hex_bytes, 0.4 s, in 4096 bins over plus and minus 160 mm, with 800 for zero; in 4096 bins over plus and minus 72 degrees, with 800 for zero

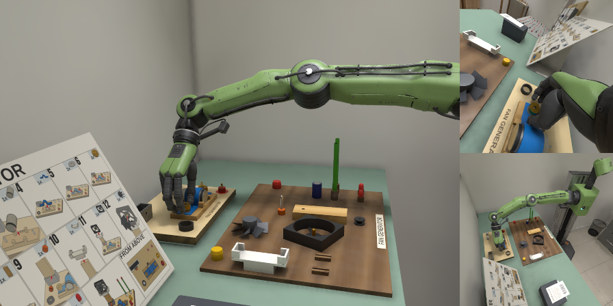R -116 370 917, 5 100 -3, -43 -1 -90, 36, tips 15 21 124, 24 71 125, 6 74 125, -10 42 61. Base. Camera 428, -1 27 96, 100 3 0

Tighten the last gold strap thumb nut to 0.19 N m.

8147FF8047E66E95DCA9B7FB8128027F87F28017FD7E97FF8007EA823800800800
